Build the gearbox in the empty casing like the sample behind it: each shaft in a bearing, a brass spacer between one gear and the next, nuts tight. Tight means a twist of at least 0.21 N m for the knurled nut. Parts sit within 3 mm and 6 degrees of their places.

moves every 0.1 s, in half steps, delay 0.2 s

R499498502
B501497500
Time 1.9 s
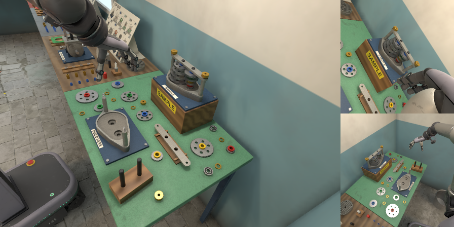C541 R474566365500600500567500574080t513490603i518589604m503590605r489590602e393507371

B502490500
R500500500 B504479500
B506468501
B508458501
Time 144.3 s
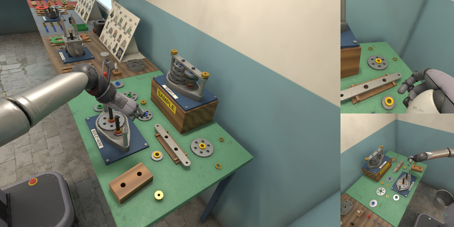C541 R488613372515589543590505458021t514516590i514563591m505537562r491534555e424566296

R576596454498486494500
R559610466498486494500
R539618478499488496500
R521618487501490496500
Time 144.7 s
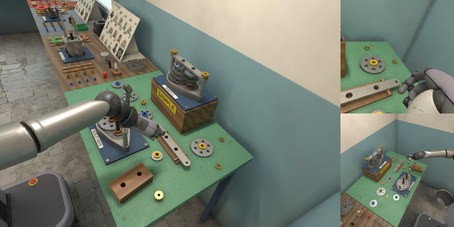C541 R502627363513589543594503466021t514516590i514563591m505537562r491534555e426572295

R509600495501492498500
R499576498499494498500
R498544501
hold
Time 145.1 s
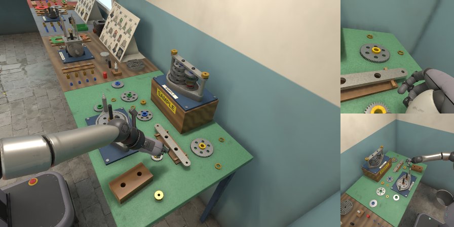C541 R505645361512589544596502471021t514516590i514563591m505537562r491534555e429577298

hold
hold
hold
R502510512
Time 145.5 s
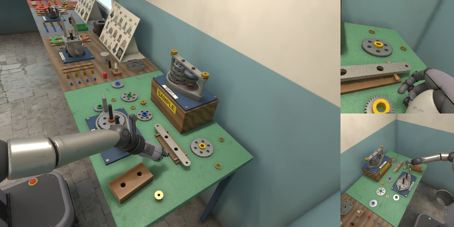C541 R505648361512589544596502471021t514516590i514563591m505537562r491534555e430578299

R504524520
R505536524502498499500
R504540520
R501534510
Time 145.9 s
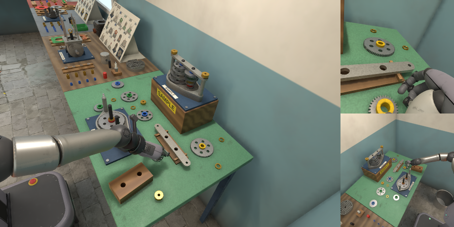C541 R506651364512589544596502471021t514516590i514563591m505537562r491534555e431578302

R499526504
R499514502
hold
hold
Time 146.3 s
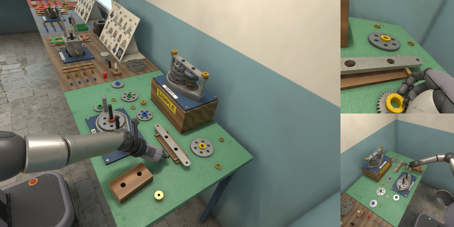C541 R506656365511589545596502472021t514516590i514563591m505537562r491534555e433580305

Ri500500501
hold
hold
Rt500505500i500496501
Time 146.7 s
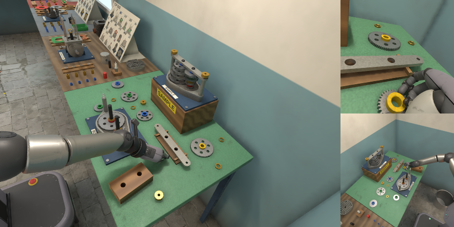C541 R506656365512589545596501472021t514516590i514563591m505537562r491534555e433580305

R498502501
Ri500495500
Ri500495500
Rt500502500i500501500
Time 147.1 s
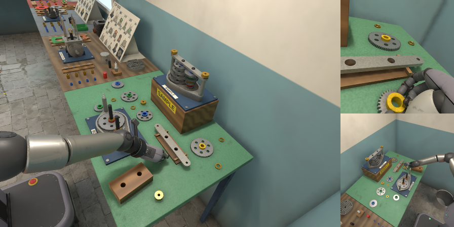C541 R507656365512589545596501472015t514520590i514559591m505537562r491534555e433580305

Rt500498500i500500501
Rt500502499i501496499m500500499r500500499
Rt500507498i501490497m500500497r500500497
Rt501511496i502488495
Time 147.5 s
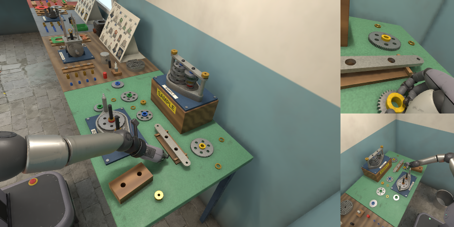C541 R506656365512589545596501472015t514520590i514558591m505537562r491534555e433580305

Rm500500497
Rt501512496i502487495m500500497r500500498
Rr500500498
Rm500500497r500500498
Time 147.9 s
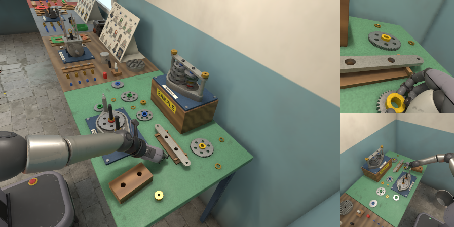C541 R506656365512589545596502472013t514521590i514557591m505537558r491534552e433580305

Rr500500498
hold
Rt501512495m500500498r500501498
hold
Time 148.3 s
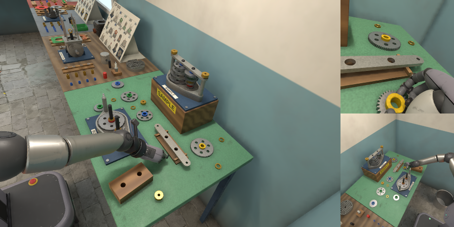C541 R506656365512589545596501472013t514521590i514557591m505537555r491534550e433580305

hold
Rm500501498r500501498
hold
R498498501
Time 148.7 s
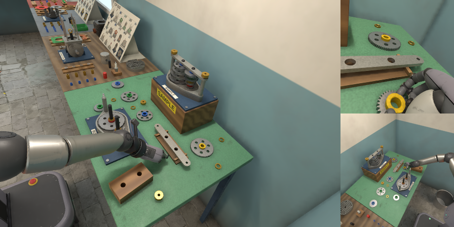C541 R506656365512589545596501472013t514521590i514557591m505537554r491535548e433580305

R498492501e498502494
R498482501e495496491
R499470502t500508497i501491496r500501500e495496489
R497452503t500505498i501494497e492488486
